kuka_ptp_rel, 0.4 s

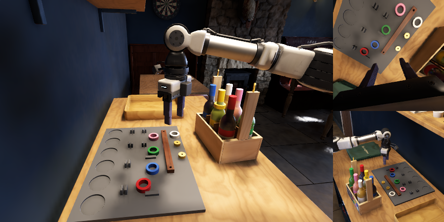R joints 75 99 -85 58 95 -100 29, 697 -464 202, -1 0 -100, -71 -71 0, 60. Torso joints 683. Base. Camera 809 -4 427, -17 -90 -40, -98 18 2

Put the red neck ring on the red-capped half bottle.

PTP_REL {A1 -6.83, A2 -4.62, A3 -3.34, A4 -1.83, A5 -2.37, A6 5.14, A7 4.38}
SET_torso({t1 -1.0})
